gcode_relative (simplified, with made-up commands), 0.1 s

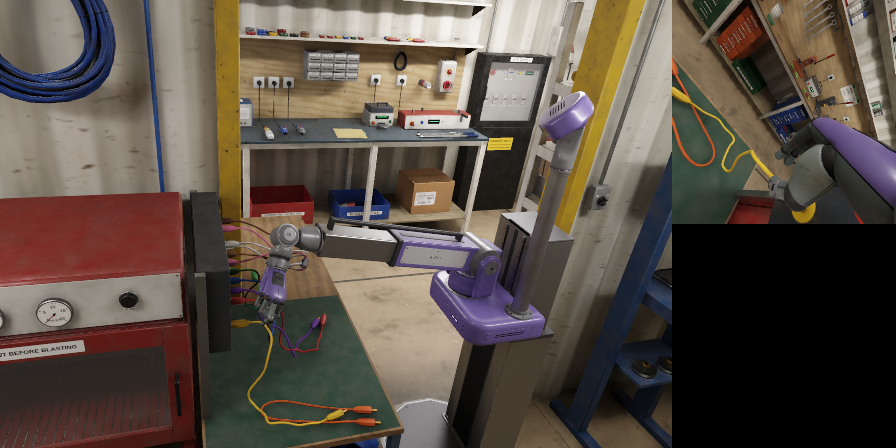R 803 186 297, 39 2 -92, 3 100 3, 23, tips 15 29 122, 24 67 123, 6 67 123, -8 32 78, -18 32 70. Base. Camera 988 1286 1157, -28 -85 -45, -96 28 8

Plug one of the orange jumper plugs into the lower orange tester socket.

G91 G1 X-18.9 Y6.8 Z-14.8 A0.5 B3.8 C-1.4 S15.7
M100 (thumb) 0.0 1.1 0.0
M100 (index) 0.0 -1.1 -0.5
M100 (middle) -0.1 -1.1 0.0
